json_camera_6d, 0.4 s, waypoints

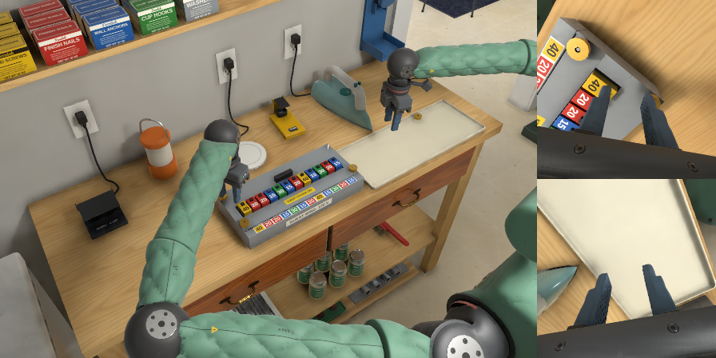R 383 -177 1477, 3 70 71, 25 69 -69, 38. L -105 44 1291, 3 69 72, -86 -35 37, 36. Base. Camera 1066, -3 -69 -72
{"right": {"position": [0.383, -0.177, 1.477], "rotation": [0.969, -0.195, 0.153, 0.246, 0.685, -0.685], "gripper": 0.038}, "left": {"position": [-0.105, 0.044, 1.291], "rotation": [-0.505, 0.632, -0.588, -0.863, -0.347, 0.368], "gripper": 0.036}, "base": [0.000, 0.000, 0.000]}

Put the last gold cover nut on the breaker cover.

{"right": {"position": [0.436, -0.221, 1.517], "rotation": [0.538, -0.617, 0.575, 0.842, 0.364, -0.397], "gripper": 0.038}, "left": {"position": [-0.096, 0.056, 1.280], "rotation": [0.183, 0.701, -0.690, -0.983, 0.154, -0.104], "gripper": 0.036}, "base": [0.000, 0.000, 0.000]}
